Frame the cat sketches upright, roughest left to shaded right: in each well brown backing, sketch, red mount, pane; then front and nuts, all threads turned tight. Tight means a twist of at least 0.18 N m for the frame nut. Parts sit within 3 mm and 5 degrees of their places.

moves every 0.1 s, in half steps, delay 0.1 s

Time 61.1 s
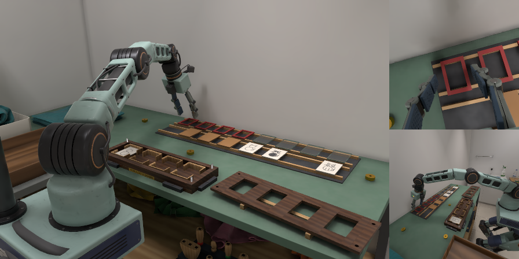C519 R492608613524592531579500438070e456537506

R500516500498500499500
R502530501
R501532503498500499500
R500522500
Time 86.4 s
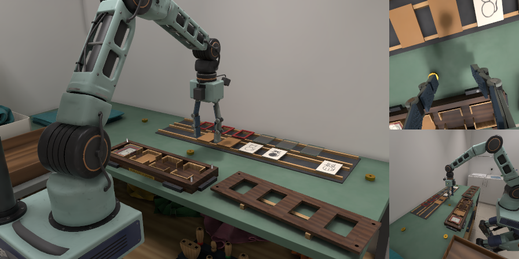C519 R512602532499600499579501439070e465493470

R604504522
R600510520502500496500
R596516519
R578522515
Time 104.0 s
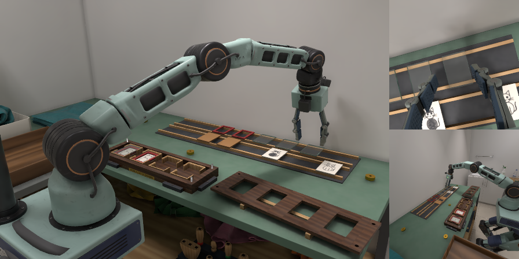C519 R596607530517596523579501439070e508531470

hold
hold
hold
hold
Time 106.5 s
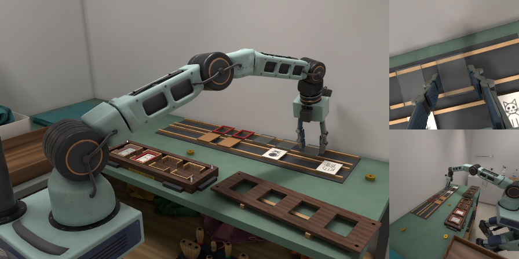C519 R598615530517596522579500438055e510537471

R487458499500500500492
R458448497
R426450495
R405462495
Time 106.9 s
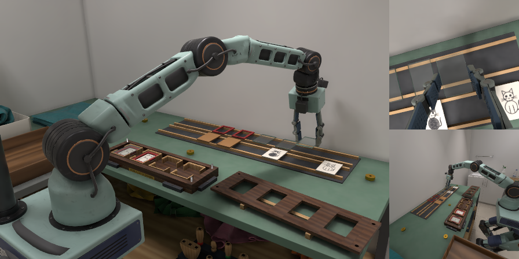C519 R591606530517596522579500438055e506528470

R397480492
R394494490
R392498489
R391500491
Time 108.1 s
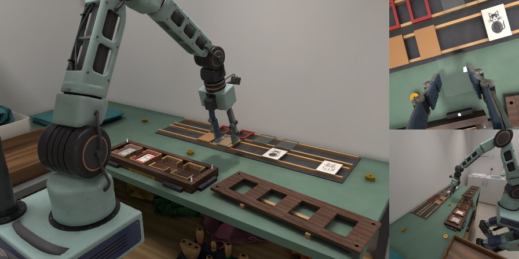C519 R522601525518596522578500438055e460484458

R393500492
R393500492
R393500492499498502500
R393502492
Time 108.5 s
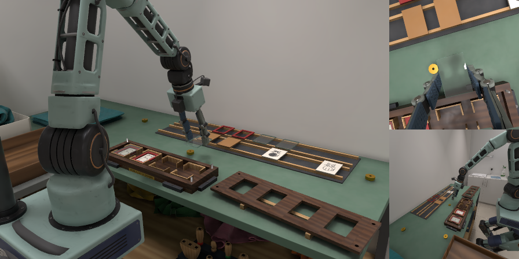C519 R498601523519596523579499438055e449479450

R395500493
R393500492
R393502492
R396508493
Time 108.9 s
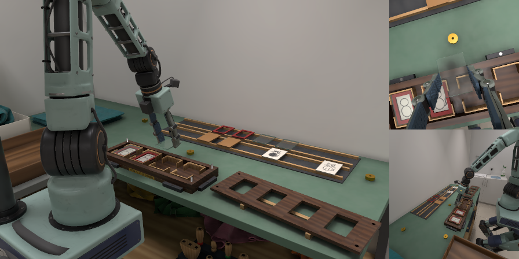C519 R478601521518596523579499439055e442477443

R407516494
R441528495501500503500
R473534497
R492522499
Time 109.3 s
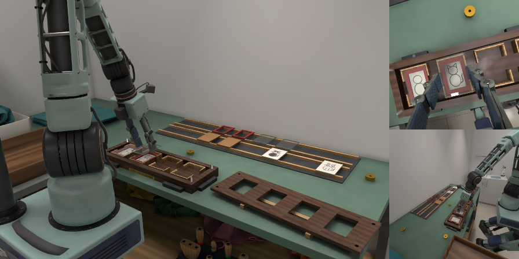C519 R458606520518596523579500439055e438476442

hold
hold
hold
R500502500
R500506500498502499500
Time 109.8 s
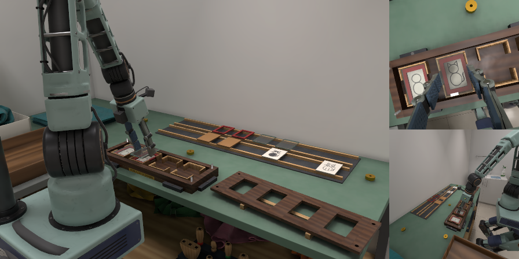C519 R458607520518596523579500439055e437477444

R500510500
R500512500497500501500
R500512500
R500510500
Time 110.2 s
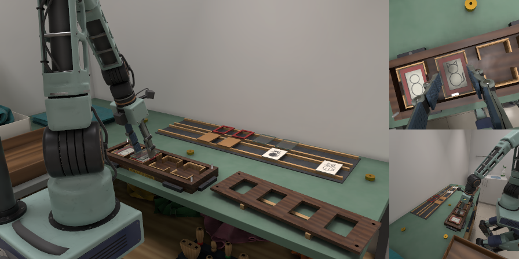C519 R458609520518596522579499438055e437477446

R500510500
hold
hold
hold
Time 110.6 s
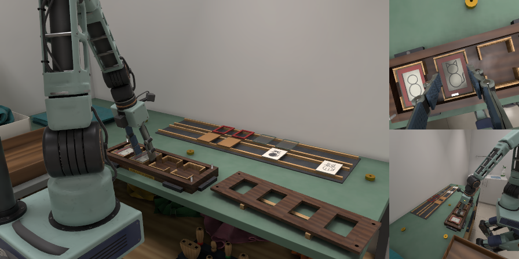C519 R458611520518596522579499438055e437478448

hold
hold
R501502498
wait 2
R500502500500500500510
R500502500500500500507
R500500500
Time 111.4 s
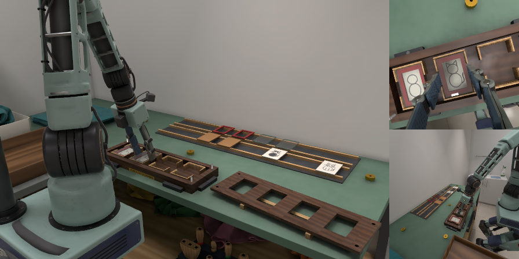C519 R458611520517596522579500438057e437478447

hold
hold
R501486503
R503466503500500500508
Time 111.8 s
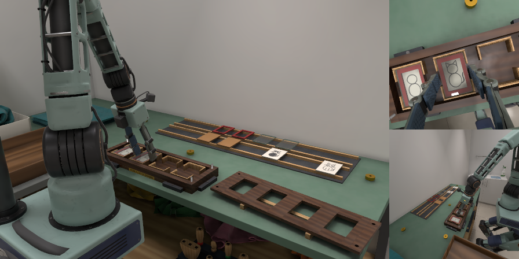C519 R458611520517596522579500438062e437478447

R523458518499500502500
R549460542497500503500
R570474560491500505500
R578488567491500507500
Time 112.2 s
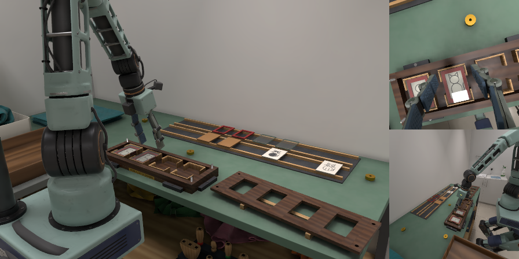C519 R465603526516597520579500438070e439477446

R582498569491500507500
R582500569491500507500
R582500569490500509500
R582500569490500509500
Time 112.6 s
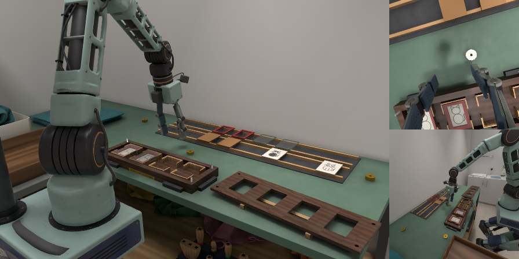C519 R483602541510599511579500438070e446484462

R582502569491500507500
R579504570492500508500
R580508568492500508500
R577512565494500504500
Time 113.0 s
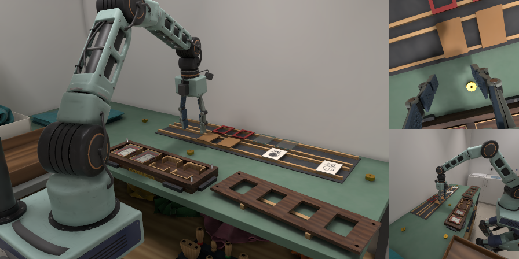C519 R501603556502600503579500438070e458498480

R560518553497500503500
R539524536
R520520519
hold
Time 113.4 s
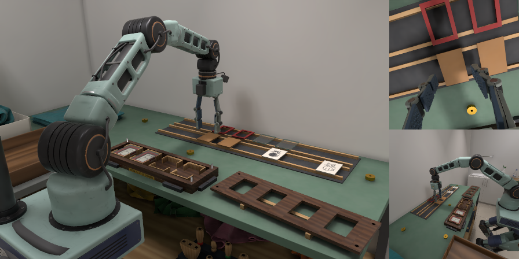C519 R512607566500600499579500438070e469516492

R501498503
hold
hold
R500510500500500500500
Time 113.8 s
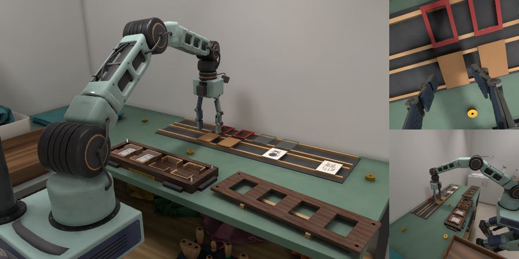C519 R513608566500600500579500438070e470517492

R499526502497500501500
R499532502
R500526500
R501516498
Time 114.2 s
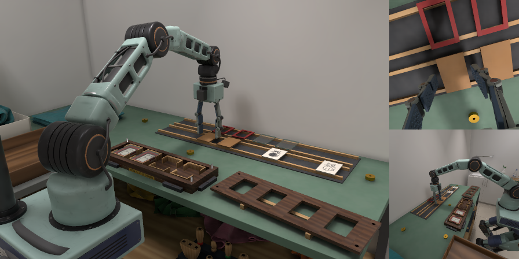C519 R513613567500600499579500438070e470520493

R500510500
R500506500
hold
hold
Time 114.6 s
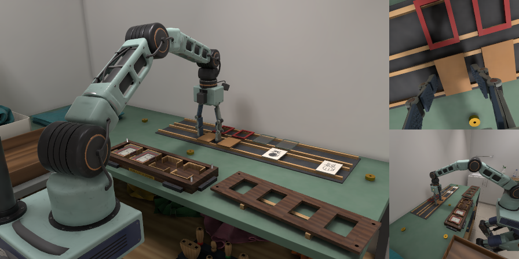C519 R513615566500600499579500438070e471521494

R500500500500500500480
hold
hold
hold
hold
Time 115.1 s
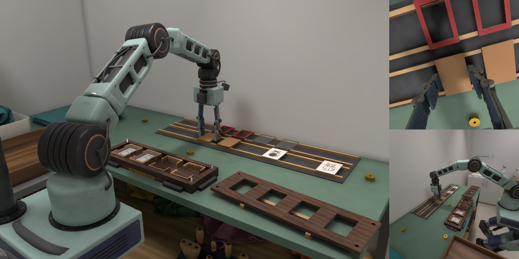C519 R513615566500600499579500438055e471521494

hold
R500494500500500500492
R498476499
R494458489
R479448463e469440470
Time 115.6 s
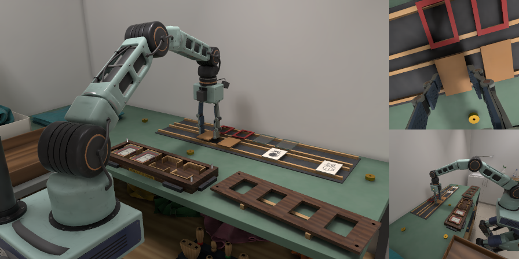C519 R512611566500600499579500438055e470520493

R462450436
R449464420
R446480412
R445490410
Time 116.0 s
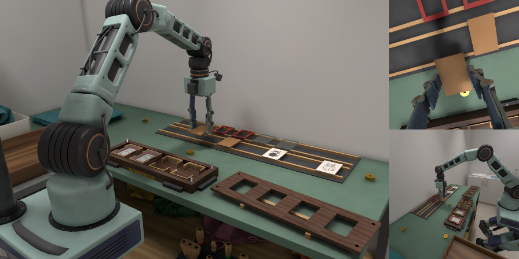C519 R505603554500600500579500438055e462503483

R445496410
R445500408498500499500
R445500408
R445500408499500502500
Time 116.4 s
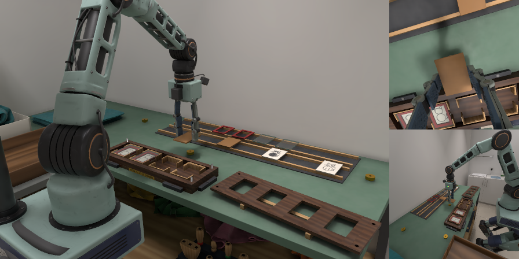C519 R491601531501600500579500438055e454488468

R445502408
R448508413
R454516424
R471528451
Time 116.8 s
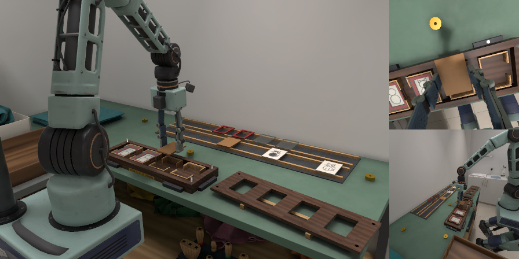C519 R481602514500600501579500438055e448479451

R488532478
R496522494
hold
hold
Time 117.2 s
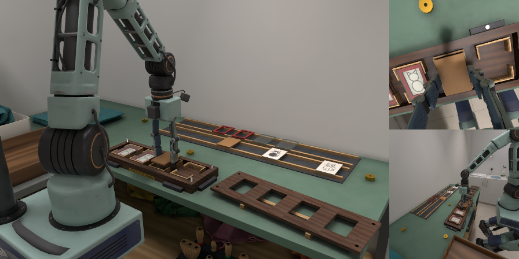C519 R477608507500600500579500438055e447479449

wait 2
R500504500
R497510501497500501500
R497512501
R497510501
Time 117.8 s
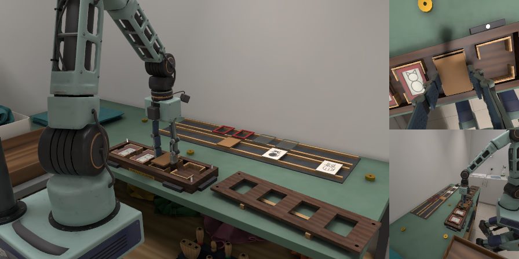C519 R476608507499600500579500438055e448479450

R500510500
R500512500
R500512500
R500510500
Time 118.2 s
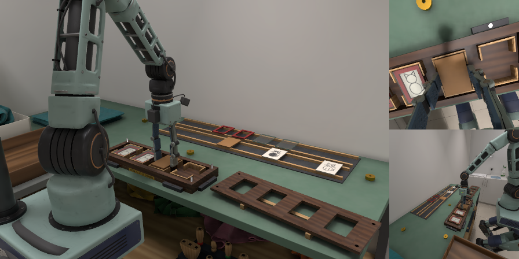C519 R476611507499600499579500438055e448480452

R500510500
R500510500
R500510500
R500510500
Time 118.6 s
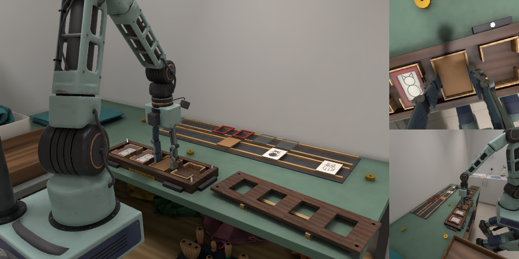C519 R476613507499600499579500438055e448481454

hold
hold
R500500500
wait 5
R500500500500500500510
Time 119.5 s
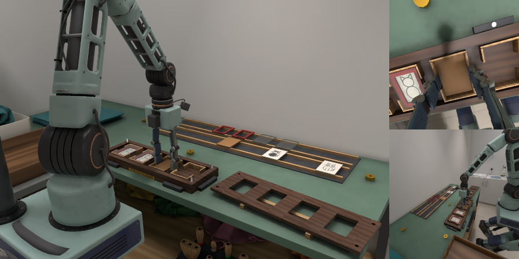C519 R476615507499600499579500438055e449481454

R498500499500500500507
hold
hold
R502488501
